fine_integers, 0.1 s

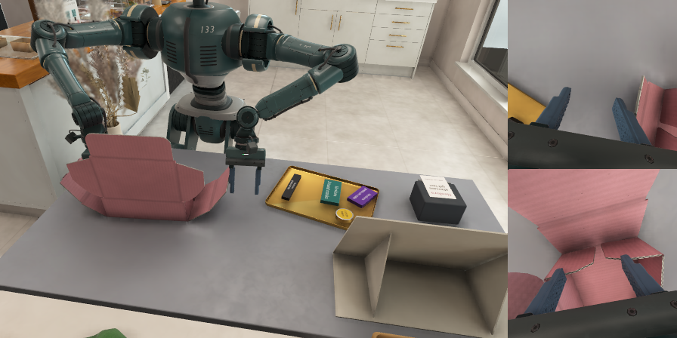R 500 -125 89, 0 8 -100, -99 -17 -1, 79. L 439 273 91, 39 8 -92, 18 -98 0, 60. Base. Camera 1240 473 720, -81 -18 -56, -23 97 3
50017,-12509,8937,-23557,19798,873,7896,43915,27280,9130,-30226,-2812,-6342,6025,0,0,0

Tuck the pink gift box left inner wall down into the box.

49759,-12609,8232,-23590,19833,918,7905,44552,24293,10869,-30218,-2837,-6371,6031,-2,9,1
